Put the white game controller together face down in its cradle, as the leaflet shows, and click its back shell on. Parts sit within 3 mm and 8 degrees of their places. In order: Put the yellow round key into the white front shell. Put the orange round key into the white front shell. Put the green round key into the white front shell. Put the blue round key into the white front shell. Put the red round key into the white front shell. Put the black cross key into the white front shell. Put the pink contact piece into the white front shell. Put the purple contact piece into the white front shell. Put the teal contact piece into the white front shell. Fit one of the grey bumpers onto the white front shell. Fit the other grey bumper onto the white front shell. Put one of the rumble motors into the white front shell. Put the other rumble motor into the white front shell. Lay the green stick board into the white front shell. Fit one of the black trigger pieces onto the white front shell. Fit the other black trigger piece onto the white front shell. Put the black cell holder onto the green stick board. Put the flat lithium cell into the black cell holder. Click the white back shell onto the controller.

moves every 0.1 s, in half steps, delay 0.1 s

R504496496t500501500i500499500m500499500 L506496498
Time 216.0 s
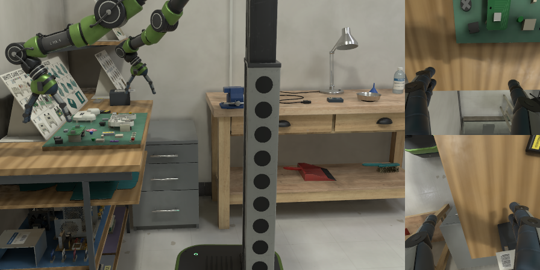C515 R418600837500600500400500503126t500425646i512574647m488574647e459508784 L366589628500600500600500497126t500575645i512426647m488426647e429500627

R504490496t500509500i500491500m500491500 L507500486500498502500
R504478496t500512500i500488500m500488500 L506508468500494506500
R502462496t500511499i500489499m500489499 L503512438499488516500
R502448494500496500500t500510499i500490499m500490499 L499510410500482530500
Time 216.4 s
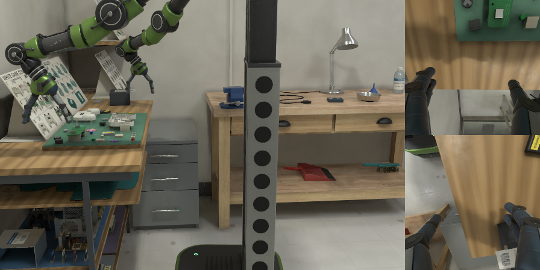C515 R418598838500600500400500503111t500435646i512563647m488563647e459509784 L366589626499600500600501498126t500575645i512426647m488426647e430502626

R501446482500490500500t500511500i500489500m500489500 L500494392498478542500
R498454464500478500500t500512500i500488500m500488500 L504474388496478548500
R495464446500468500500t500512500i500488500m500488500 L518456389493478550500
R490476429500454500500t500512500i500488500m500488500 L546454384494476548500
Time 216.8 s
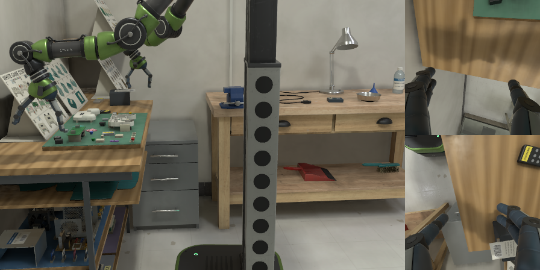C515 R417590834500600500400500496083t500449645i512550647m488550647e463515779 L365588609476597497597524510126t500575645i512426647m488426647e445517619

R486484421500444500500t500512500i500488500m500488500 L576460380492472542500
R484490417500436500500t500512500i500488500m500488500 L604474383492470532500
R486492417500432500500t500512500i500488500m500488500 L622486390493470522500
R486496419500428500500t500512500i500488500m500488500 L633496401495470514500
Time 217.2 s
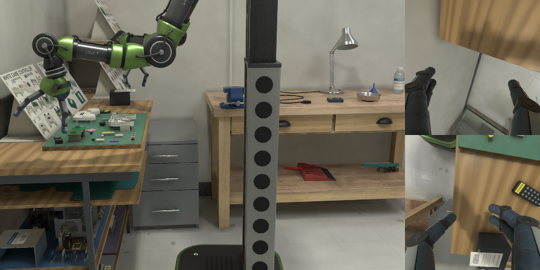C515 R415588822500600500406500465054t500464646i512535647m488535647e468524767 L377582589456589488586545523126t500575645i512426647m488426647e467531615

R488498421500428500500t500512500i500488500m500488500 L641502409495470510500
R488498423500428500500t500512500i500488500m500488500 L648504422496468508500
R488498425500428500500t500502500i500499500m500499500 L654502432496468506500
R486500425500428500500t500511497i500491498m500491498 L657496444496468506500
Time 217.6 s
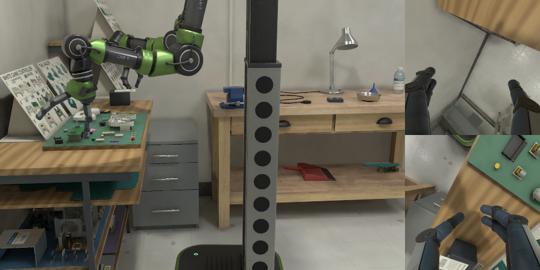C515 R412587809500600500429500430026t500478646i512521647m488521647e475531756 L400582574454586478578551536126t500575645i512426647m488426647e487538617

R486500423500428500500t500505500i500495500m500495500 L656486456496468506500
R486502421500428502500 L650474470494470508500
R486504421500430502500t500505499i500496499m500496499 L635464481494472508500
R486510421500436502500t500517492i500486495m500486495 L605462489494478508500
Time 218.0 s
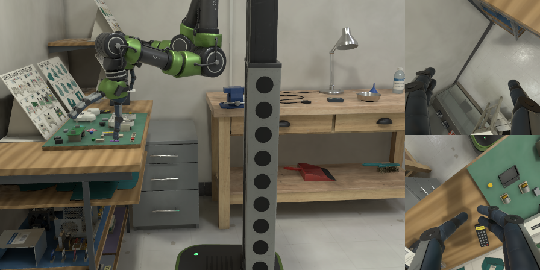C515 R410588796500600500463500407016t500483645i512517646m488517646e482535748 L426579567455583468568555548126t500575645i512426647m488426647e505540625

R486514423500442500500t500499500i500500501m500500501 L572466496494484506500
R488520431500452500500t500493503i500504502m500504502 L540480498
R491524445500462500500 L518490499
R494526464500476502500
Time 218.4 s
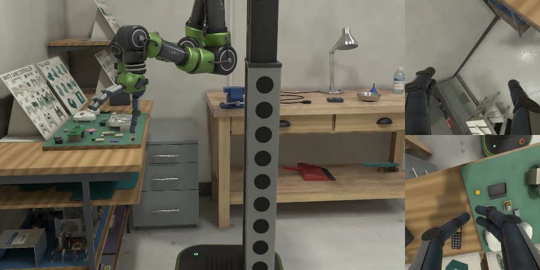C515 R407590784501600500495500400012t500485645i512514646m488514646e489537743 L437574566455581462562559552126t500575645i512426647m488426647e515540633

R499524480500486502500 L502498500
R500516492
hold
hold
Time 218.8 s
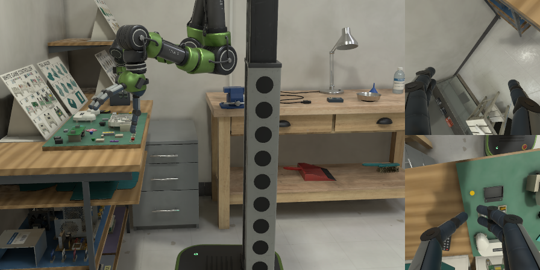C515 R407594780500600501504501400016t500483646i512516647m488516647e491538741 L438574566456581461562559552126t500575645i512426647m488426647e515539633

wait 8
R504498500 L504500500
hold
hold
hold
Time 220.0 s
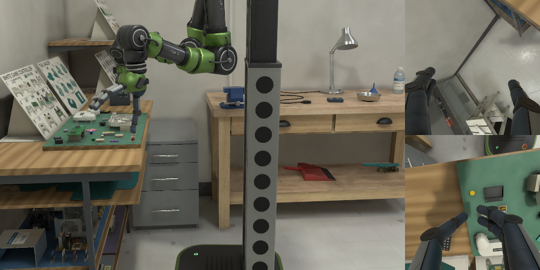C515 R407594780500600500504500400016t500483646i512516647m488516647e491538741 L438574566456581461562559552126t500575645i512426647m488426647e515539633

R506498500
R522496499 L502498500
R542502500
R548540500498498498500
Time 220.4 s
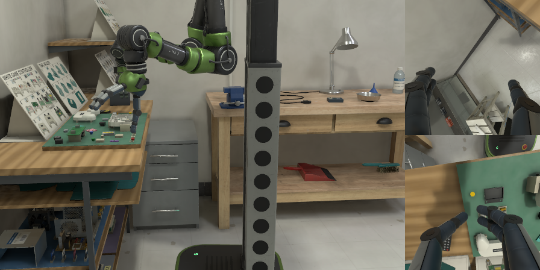C515 R408594780500600500503500400016t500483646i512516647m488516647e492538741 L438574566456581461562559552126t500575645i512426647m488426647e515539633

R542578500
R528592499
R514578501
R506548500
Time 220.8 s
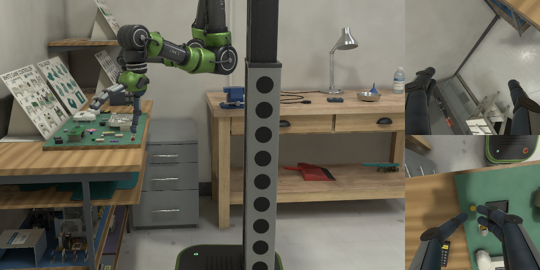C515 R415605780501600499504499400016t500483646i512516647m488516647e497539740 L438574566455581461562559552126t500575645i512426647m488426647e515539633

R502522500
hold
hold
hold
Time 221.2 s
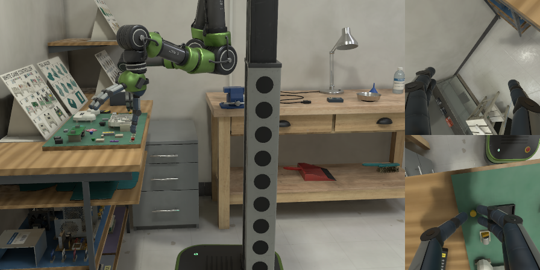C515 R415609780501600500504499400016t500483646i512516647m488516647e497539740 L438574566456581461562559552126t500575645i512426647m488426647e515539633

hold
hold
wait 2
R502504500500502502500
R502510500
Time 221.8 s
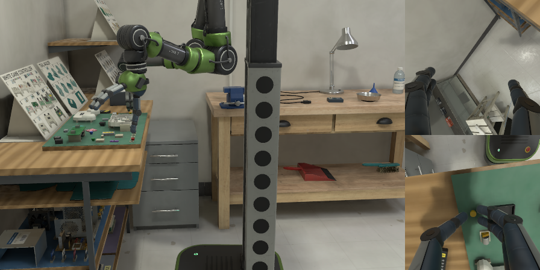C515 R415609780501600500504500400016t500483646i512516647m488516647e497539740 L438574566456581461562559552126t500575645i512426647m488426647e515539633

R502516500
R500518500
R500518500
R502516500
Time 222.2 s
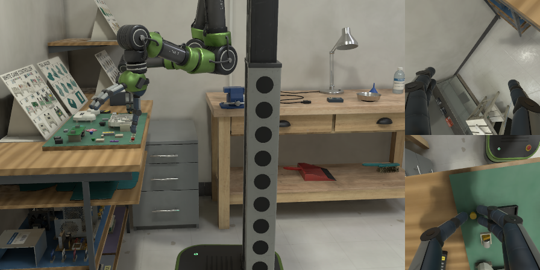C515 R415612780500600500503500400016t500483646i512516647m488516647e497539740 L438574566456581461562559552126t500575645i512426647m488426647e515539633

hold
R502504500
hold
hold
hold
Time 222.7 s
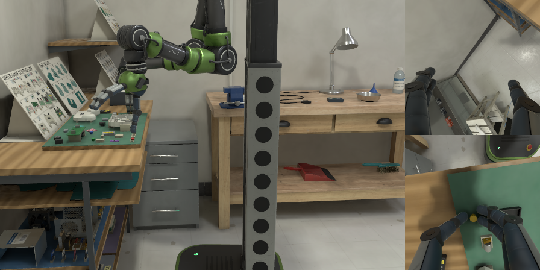C515 R415614780500600500504500400016t500483646i512516647m488516647e496539740 L438574566456581461562559552126t500575645i512426647m488426647e515539633

Rt500505500i500495500m500495500
hold
Rt500505500i500495500m500495500
Rt500506500i500495500m500494500
Rt500500499i500495500m500499500
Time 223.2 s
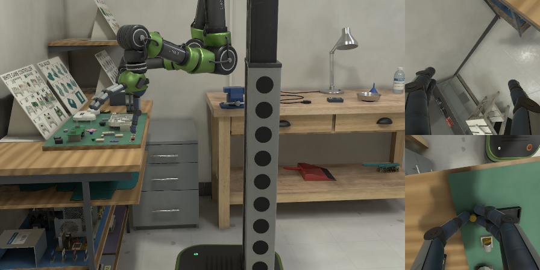C515 R415614780500600500504500400007t500487646i512511647m488512647e496539740 L438574566456581461562559552126t500575645i512426647m488426647e515539633

Rt500499499i500494500
Rt500504499i500499499m500495498
Rt500507499i500499499m500494498
R502490498
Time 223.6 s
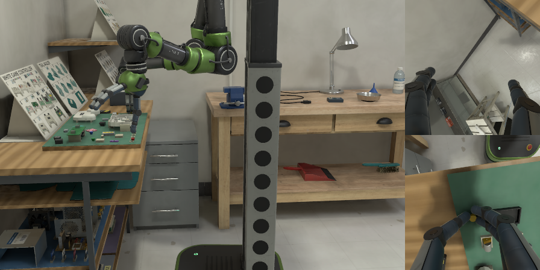C515 R415614780500600500504500400004t500488646i512506646m488512647e496539740 L438574566456581461562559552126t500575645i512426647m488426647e515539633

R502472498500496500500t500505498
R501452486500488500500
R498432466502476500500
R495430434500460500500
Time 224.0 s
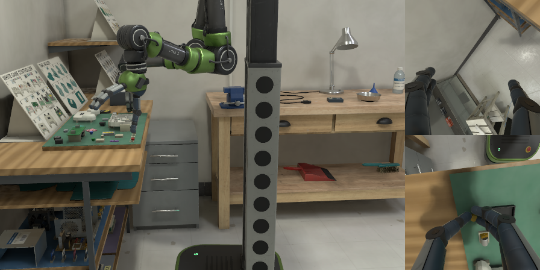C515 R415609779500600500507500400002t500490646i512506646m488513648e498539740 L438574566456581461562559552126t500575645i512426647m488426647e515539633

R493440402500446500500
R490458379500434500500
R489476369500428500500
R489488367500424500500
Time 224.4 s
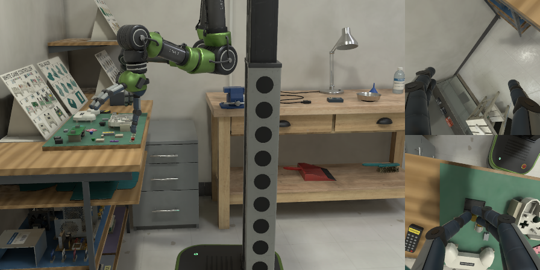C515 R413600763500600501537500407002t500490645i512506646m488513648e504540737 L438574566456581461562559552126t500575645i512426647m488426647e515539633

R489496369498422500500
R489498369498420500500
R489500369498420500500
R489500367498422500500
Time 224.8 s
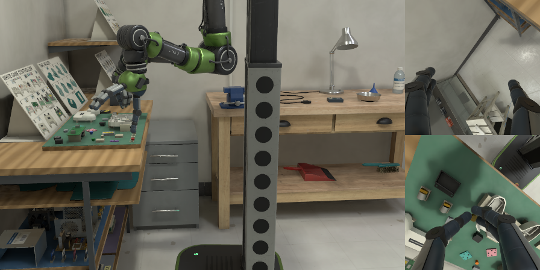C515 R411599741501600501574500432002t500490645i512506646m488513648e509540736 L438574566456581461562559552126t500575645i512426647m488426647e515539633

R489504363498424500500
R489510363496430500500t500503499
R489518369496440500500
R492528393496454502500
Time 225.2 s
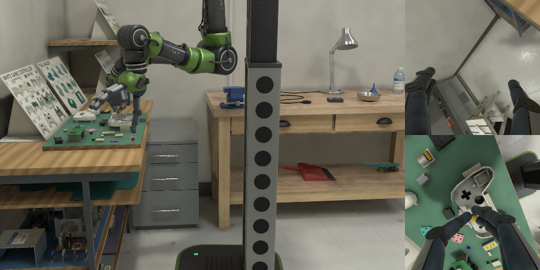C515 R409600719501600501595500469002t500490645i512506646m488513648e509540736 L438574566456581461562559552126t500575645i512426647m488426647e515539633

R494538430498470502500
R498536464498484502500
R501524486
R502510498498498500500
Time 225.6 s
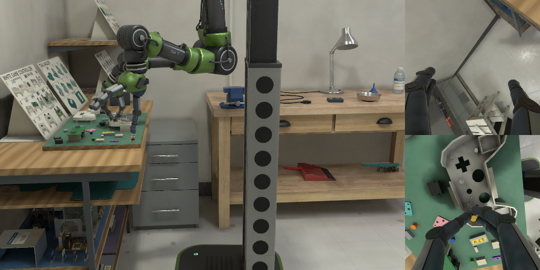C515 R408605707500600501599500486003t500490646i512506646m488513648e506540735 L438574566456581461562559552126t500575645i512426647m488426647e515539633

hold
R502500502
hold
hold
hold
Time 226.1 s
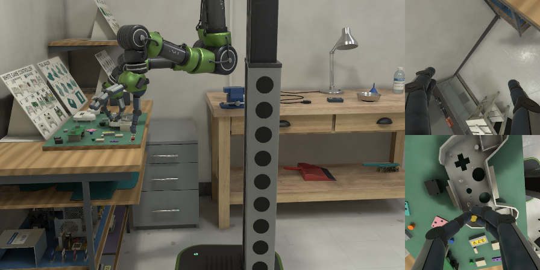C515 R408606707500600500599500486003t500490646i512506646m488513648e506540734 L438574566456581461562559552126t500575645i512426647m488426647e515539633

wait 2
R500502500
R498506500
R498510500
R500510500t500503499m500493497
R502508502
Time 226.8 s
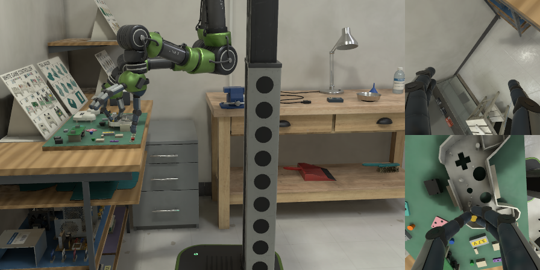C515 R407607707500600500599500486003t500490646i512506646m488513648e505540734 L438574566456581461562559552126t500575645i512426647m488426647e515539633

hold
hold
hold
Rt500502499m500495498
Rt500501500m500498500
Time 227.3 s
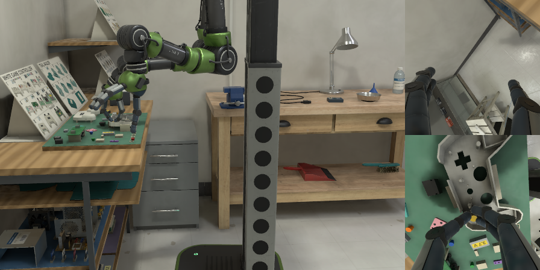C515 R407608707500600500599500486003t500490646i512506646m488512648e505540734 L438574566456581461562559552126t500575645i512426647m488426647e515539633

Rt500499500i500501500m500501500
Rt500498500i500503500m500502500
Rt500497500i500504500m500503500
Rt500496500i500505500m500504500
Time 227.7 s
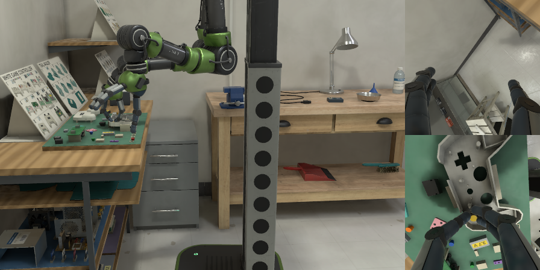C515 R407608707500600500599500486006t500488646i512507646m488514648e505540734 L438574566456581461562559552126t500575645i512426647m488426647e515539633

Ri500505500m500502499
Rm500499499
R502496500
R502484500i500502501
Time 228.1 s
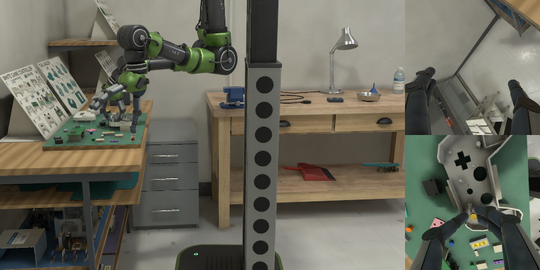C515 R407608707500600500599500486013t500484646i512513646m488516647e505540734 L438574566456581461562559552126t500575645i512426647m488426647e515539633

R502470500t500501500m500499500
R502460500
R502460500
R502472500
